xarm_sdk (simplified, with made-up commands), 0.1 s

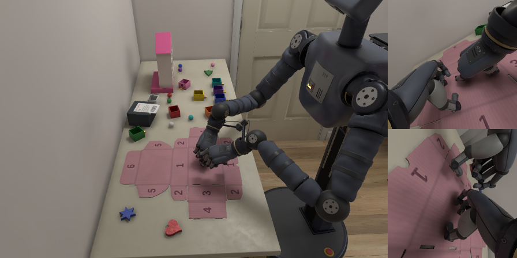R 541 -23 1, 34 -11 -93, 34 94 1, 31, tips 15 15 107, 16 79 108, 6 43 74, -10 40 66, -21 39 60. L 520 52 51, 24 -22 -95, -96 8 -26, 30, tips 16 -16 107, 16 -78 107, 6 -44 74, -10 -41 66, -22 -39 60. Base. Camera 699 831 849, -11 -78 -62, -99 16 -2
right.set_servo_cartesian([540.9, -23.0, 1.0, 179.4, 20.9, 160.2])
right.set_gripper_position(272)
right.move_thumb(14.6, 15.4, 107.1)
right.move_index(15.7, 78.8, 107.7)
right.move_middle(6.1, 43.3, 74.3)
right.move_ring(-9.7, 40.5, 66.3)
right.move_little(-20.9, 39.4, 59.9)
left.set_servo_cartesian([520.4, 52.5, 51.5, -164.8, -11.1, -97.4])
left.set_gripper_position(268)
left.move_thumb(15.8, -15.7, 106.9)
left.move_index(15.9, -78.3, 107.4)
left.move_middle(6.0, -43.7, 74.3)
left.move_ring(-9.7, -40.5, 66.3)
left.move_little(-21.6, -39.4, 59.9)
base.move(0.0, 0.0, 0.0)

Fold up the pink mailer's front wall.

right.set_servo_cartesian([538.4, -25.2, -16.2, 180.1, 20.1, 160.7])
right.set_gripper_position(299)
right.move_thumb(20.6, 12.0, 108.9)
right.move_index(15.7, 78.5, 109.5)
right.move_middle(6.1, 43.3, 73.7)
right.move_ring(-9.7, 40.7, 66.3)
right.move_little(-20.7, 39.4, 60.1)
left.set_servo_cartesian([501.4, 52.9, 55.6, -158.8, -6.2, -103.5])
left.set_gripper_position(269)
left.move_thumb(15.9, -15.3, 106.6)
left.move_index(15.8, -78.4, 107.4)
left.move_ring(-9.7, -40.6, 66.3)
left.move_little(-21.4, -39.4, 60.0)
